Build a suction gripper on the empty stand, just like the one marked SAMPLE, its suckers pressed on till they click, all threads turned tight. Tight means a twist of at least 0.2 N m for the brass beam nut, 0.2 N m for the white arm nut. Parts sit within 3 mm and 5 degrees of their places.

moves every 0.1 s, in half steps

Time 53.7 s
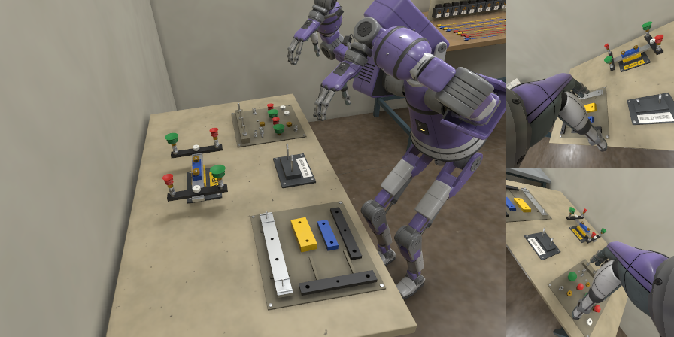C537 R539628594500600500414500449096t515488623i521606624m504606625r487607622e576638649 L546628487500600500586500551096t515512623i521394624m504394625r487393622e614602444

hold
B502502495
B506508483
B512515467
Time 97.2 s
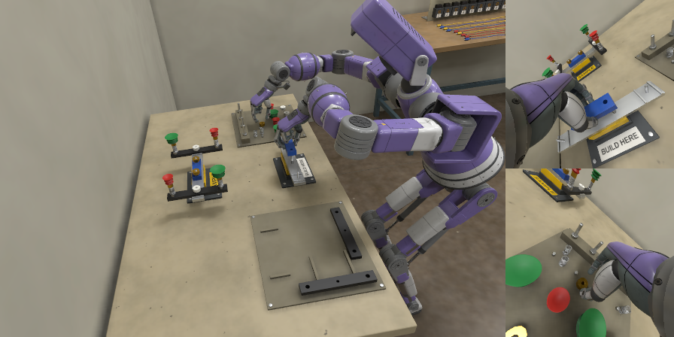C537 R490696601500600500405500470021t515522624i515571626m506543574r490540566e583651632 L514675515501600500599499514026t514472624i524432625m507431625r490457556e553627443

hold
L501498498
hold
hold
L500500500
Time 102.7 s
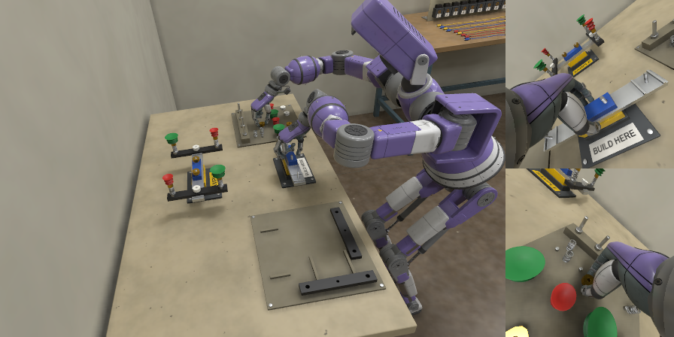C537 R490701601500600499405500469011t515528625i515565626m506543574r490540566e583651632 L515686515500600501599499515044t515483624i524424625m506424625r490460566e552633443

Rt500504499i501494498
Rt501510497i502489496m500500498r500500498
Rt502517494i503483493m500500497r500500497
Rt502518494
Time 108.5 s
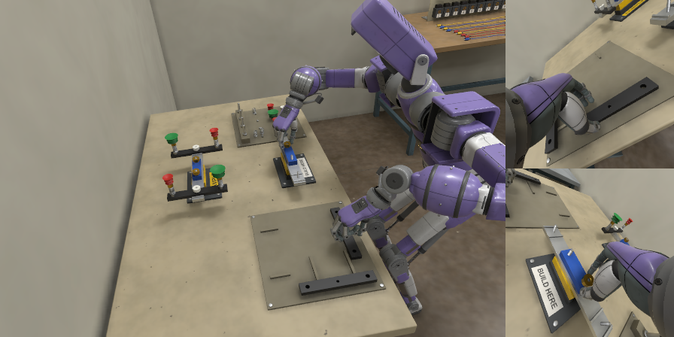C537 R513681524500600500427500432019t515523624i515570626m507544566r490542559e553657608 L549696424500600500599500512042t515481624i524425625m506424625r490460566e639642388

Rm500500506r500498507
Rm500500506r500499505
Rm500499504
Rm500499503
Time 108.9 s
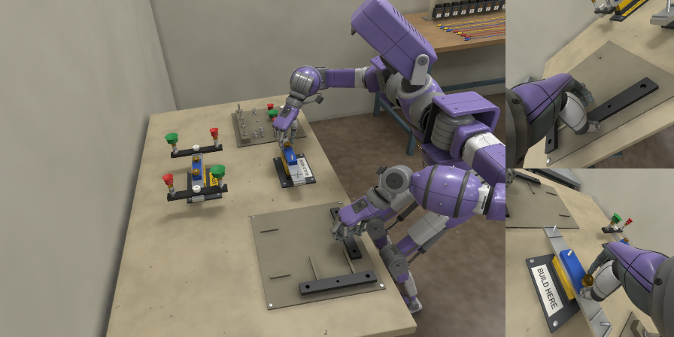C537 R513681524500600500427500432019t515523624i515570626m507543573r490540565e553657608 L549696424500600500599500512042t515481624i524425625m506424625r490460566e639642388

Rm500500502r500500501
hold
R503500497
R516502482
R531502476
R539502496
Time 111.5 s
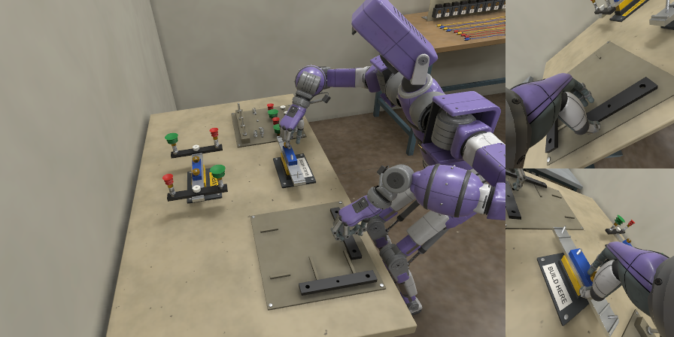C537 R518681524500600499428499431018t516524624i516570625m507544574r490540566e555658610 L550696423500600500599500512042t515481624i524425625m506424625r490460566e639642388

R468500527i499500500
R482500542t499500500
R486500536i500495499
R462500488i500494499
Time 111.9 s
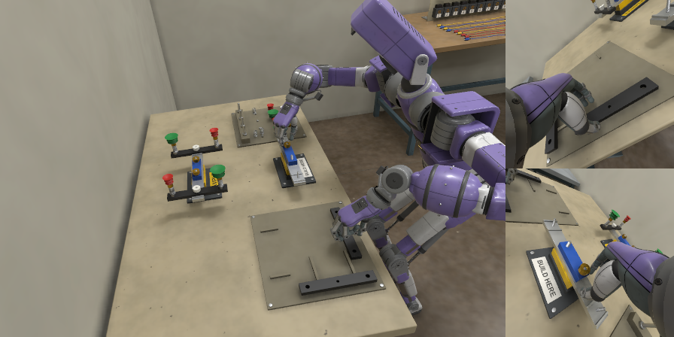C537 R513682531500600500427500432019t515523624i515572625m507544574r490540566e558657613 L549696424500600500599500512042t515481624i524425625m506424625r490460566e639642388

R445500450i500498500e455500445
R474502456
R517500480i500501500
R535498484
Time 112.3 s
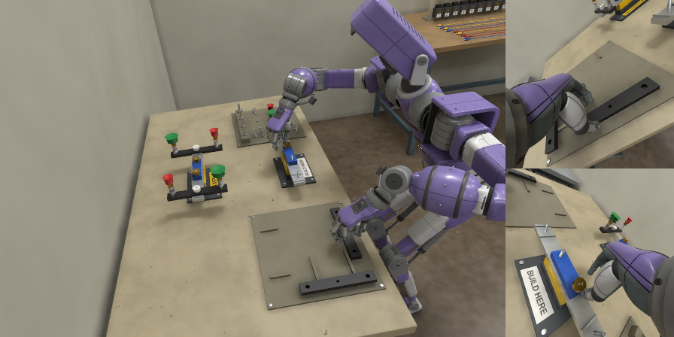C537 R508682524500600500427500432019t511523624i515570625m507544574r490540566e552657606 L549696423500600500599500512042t515481624i524425625m506424625r490460566e639642388

R528498473
R517500461t507502500
R516500465t508507500
R539498509t506511499
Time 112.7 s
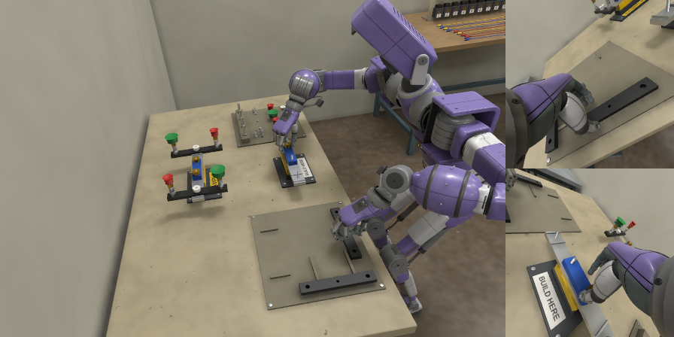C537 R513682518500600500427500431022t516520625i515570625m507544574r490540566e550658603 L550696423500600500599500512042t515481624i524425625m506424625r490460566e639642388

R554500547t501506500
R524500543t499501500
R482500522t498499500
R465502516t498498500
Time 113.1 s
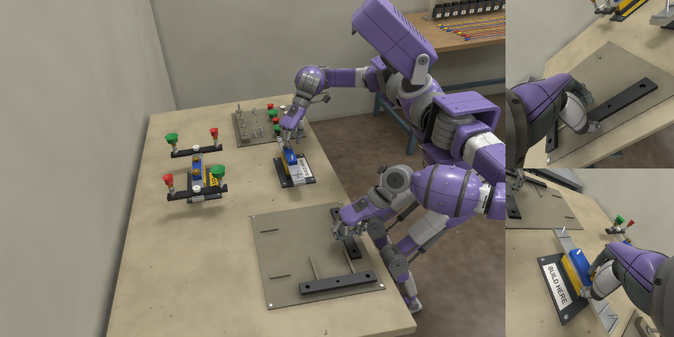C537 R518681524500600499428499431017t516525624i516570625m507544574r490540566e555658610 L550696424500600500599500512042t515481624i524425625m506424625r490460566e639642388

R468500527
R483500541i499497500
R484500535i500494500
R461500489i500494500
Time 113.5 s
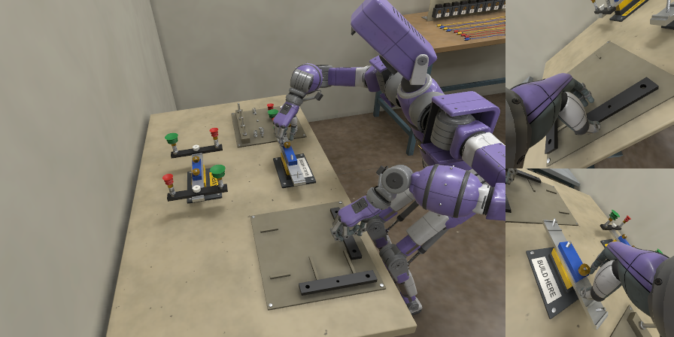C537 R513681531500600500427500432019t515523624i515572625m507544574r490540566e558657613 L550696424500600500599500512042t515481624i524425625m506424625r490460566e639642388

R445500450
R476502457i500500499e470498463
R518500478i500501500
R534498486
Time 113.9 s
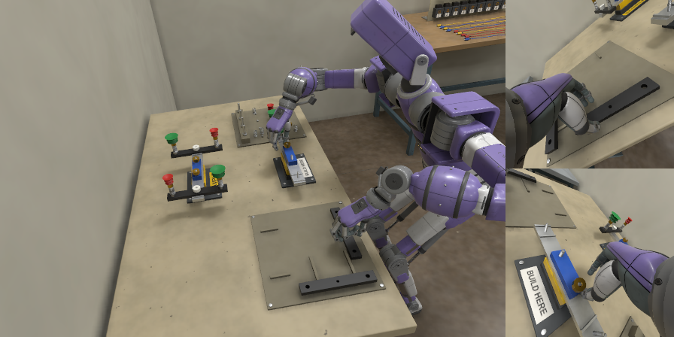C537 R508682524500600500427500432019t511523624i515569625m507544574r490540566e552657606 L549696423500600500599500512042t515481624i524425625m506424625r490460566e639642388

R528500478t504501500
R517500480t507502500
Rt508506500
Rt506509500
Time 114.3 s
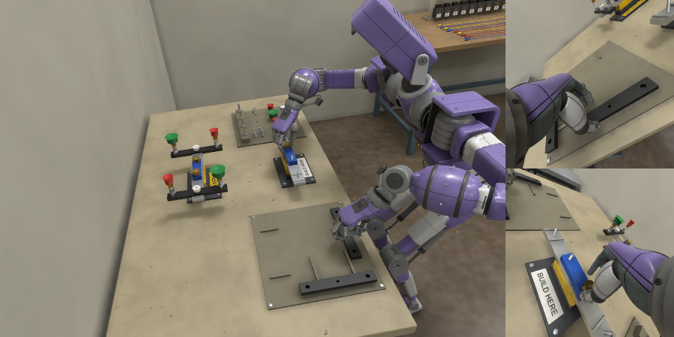C537 R512682521500600500427500431025t514517625i515570626m507544574r490540566e552658605 L550696423500600500599500512042t515481624i524425625m506424625r490460566e639642388

Rt504510499
Rt503510499
R498498487
R499498470t500510499
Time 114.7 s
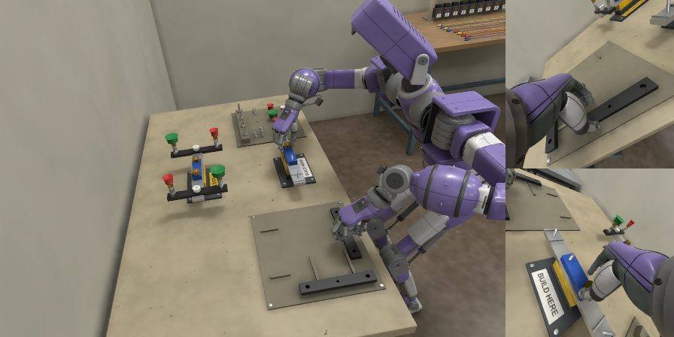C537 R512682520500600500427500431022t518520625i515570626m507544574r490540566e551658605 L550696424500600500599500512042t515481624i524425625m506424625r490460566e639642388

R518500485t499510498
R551502531t497506499
R548500552t497497500
R504498533t498494501
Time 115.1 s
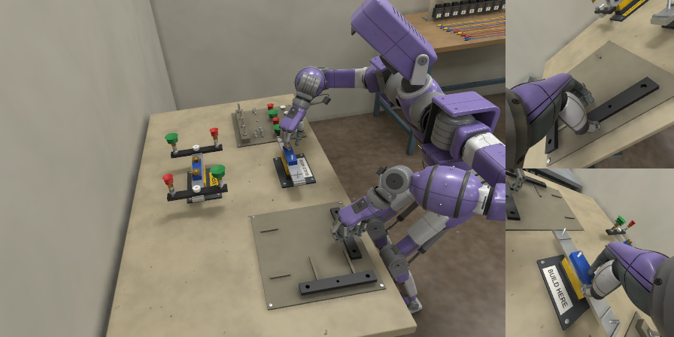C537 R519681523499600500427499432013t516529624i515570626m507544574r490540566e555658609 L550696424500600500599500512042t515481624i524425625m506424625r490460566e639642388

R472500516
R464502520
R474500536
R488500542
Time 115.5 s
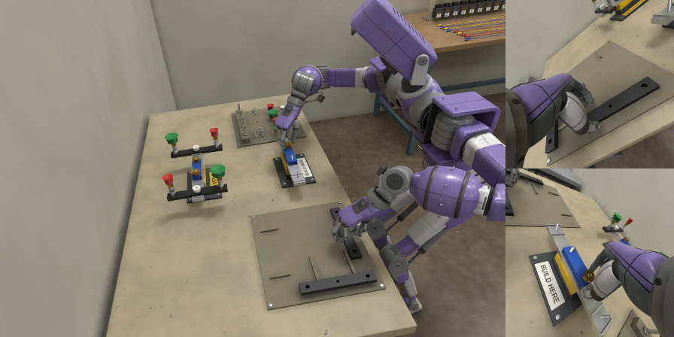C537 R514682527500600500427500431021t515524624i515576626m507544574r490540566e556657611 L549696423500600500599500512042t515481624i524425625m506424625r490460566e639642388

R477500518i500493499
R449500469
R452500448i500498500e457502446
R495500465i500501500e479496474
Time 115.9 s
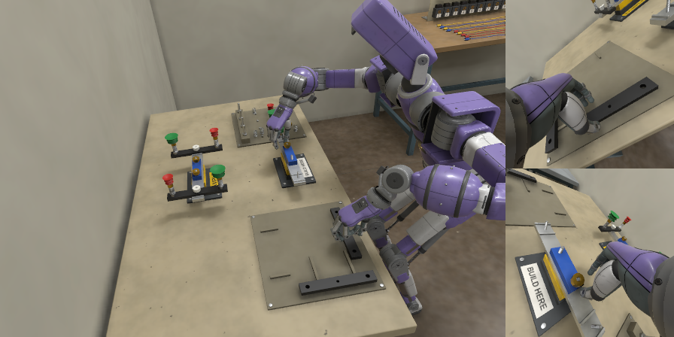C537 R506682525500600500427500431018t515524625i515569625m507544574r490540566e553658607 L549696423500600500599500512042t515481624i524425625m506424625r490460566e639642388

R526498483i500501500
R533498481
R525500468t506500500
R514500456t508504500
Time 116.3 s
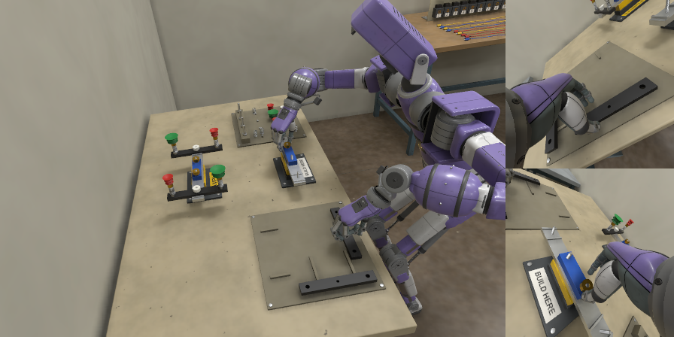C537 R512682521500600500427500432026t510516625i515570625m507544574r490540566e551658605 L550696424500600500599500512042t515481624i524425625m506424625r490460566e639642388

R523500480t508509499
R551500531t504510499
R546500551t500503500
R504498533t498500500
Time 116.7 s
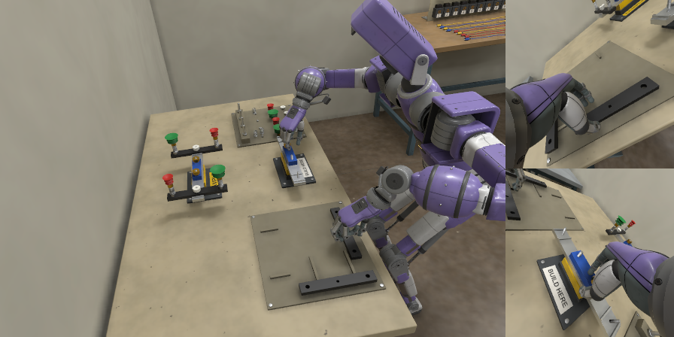C537 R519681523499600500427499432017t518525624i515570625m507544574r490540566e555658609 L550696424500600500599500512042t515481624i524425625m506424625r490460566e639642388

R472500514t497498500
R465500518
R474500534
R488500544
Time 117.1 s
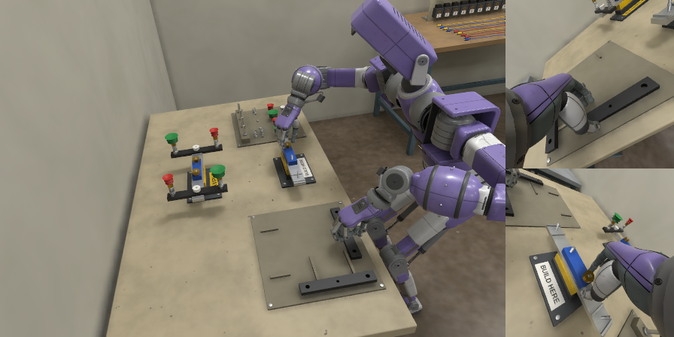C537 R514681527500600500427500431021t515523624i515575626m507544574r490540566e556657611 L549696423500600500599500512042t515481624i524425625m506424625r490460566e639642388

R477500520i500494499
R449500469i500494499e467500460
R454502449i500498500e458500448
R496500467i500500501
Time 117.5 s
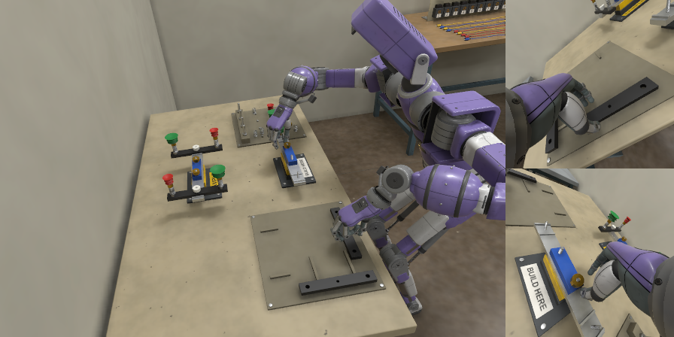C537 R506682525500600500427500431018t515523624i515569625m507544574r490540566e553657607 L549696423500600500599500512042t515481624i524425625m506424625r490460566e639642388

R528500484i500501500
R533498481
R523498470t506501501
R514498458t507504500
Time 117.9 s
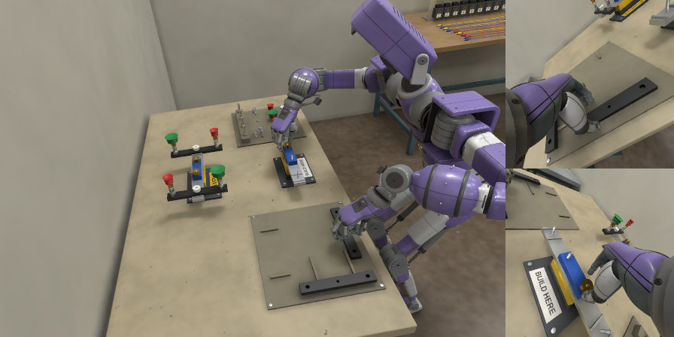C537 R512682521500600500427500432026t510516625i515570625m507544574r490540566e551658605 L550696424500600500599500512042t515481624i524425625m506424625r490460566e639642388

R524500478t508509500
R550500529t504511499
R546500551t500503500
R504498533t498499500
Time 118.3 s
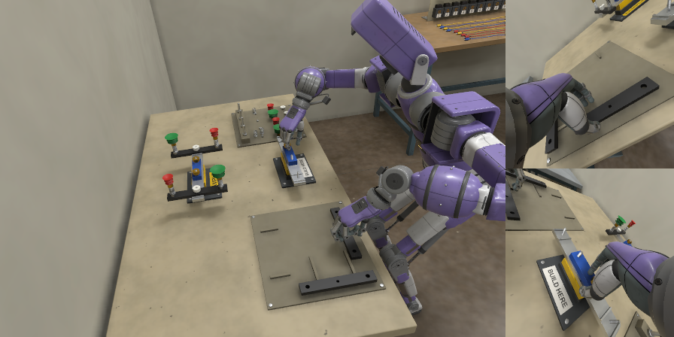C537 R519681523499600500427499432017t518525624i515570625m507544574r490540566e555658609 L550696424500600500599500512042t515481624i524425625m506424625r490460566e639642388

R474500517
R464500520
R472502535i499499500
R488502544i499496500
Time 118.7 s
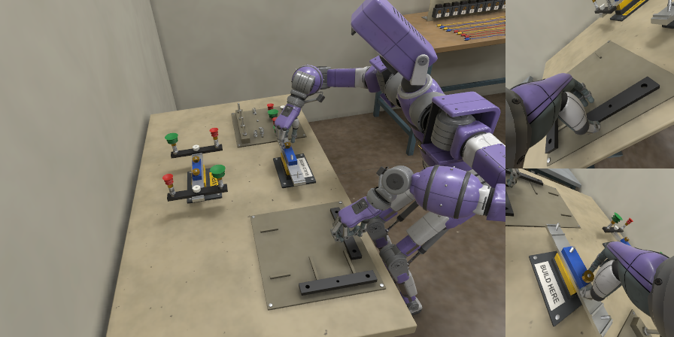C537 R514682527500600500427500431021t516523625i515575626m507544574r490540566e556658611 L549696423500600500599500512042t515481624i524425625m506424625r490460566e639642388

R479500518i500494500
R449498469i500495500e466496462
R452500447i500499500e456500448
R494500467
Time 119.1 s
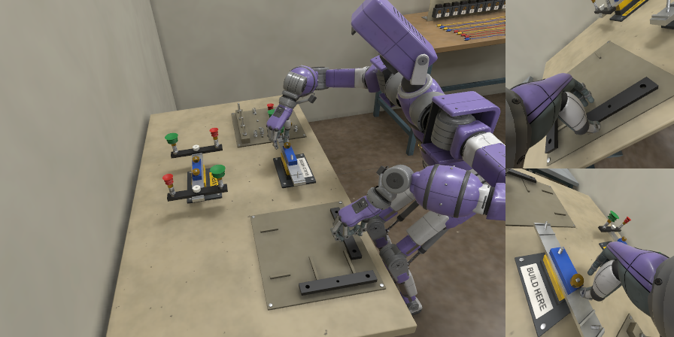C537 R506682524500600500427500431018t515523625i515569626m507544574r490540566e552657607 L549696423500600500599500512042t515481624i524425625m506424625r490460566e639642388

R528500484
R535498482
R524500478t505502500
Rt507504500
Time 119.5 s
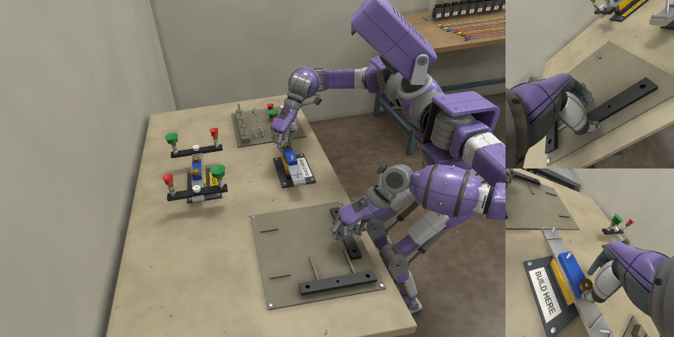C537 R512682522500600500427500432024t510518625i515570626m507544574r490540566e552658606 L550696424500600500599500512042t515481624i524425625m506424625r490460566e639643388

Rt507508500
Rt507509499
Rt504510499
R500498487t502510498
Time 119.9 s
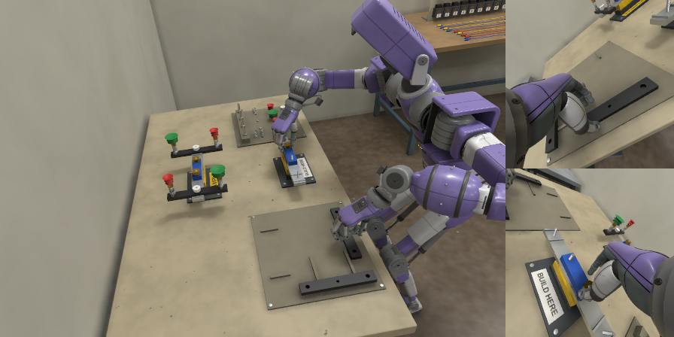C537 R512682521500600500427500432022t518519625i515570626m507544574r490540566e551658605 L550696424500600500599500512042t515481624i524425625m506424625r490460566e639643388

R501498471
R507498479t499510498
R522500511t497505499
R518500535t497497501
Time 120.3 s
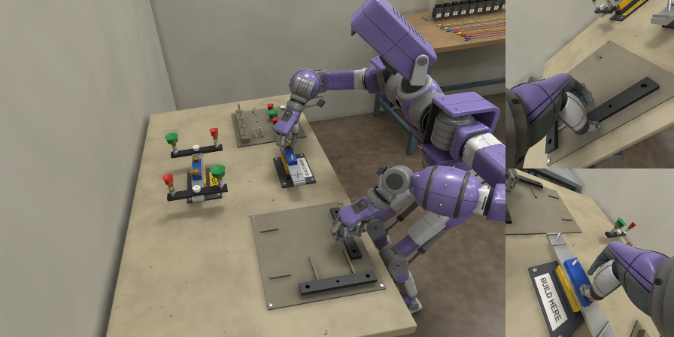C537 R514682518500600500427500432013t518529623i515570626m507544574r490540566e551658604 L549696423500600500599500512042t515481624i524425625m506424625r490460566e639643388

R496500537t497495501
R484500524t498495501
hold
R497500503
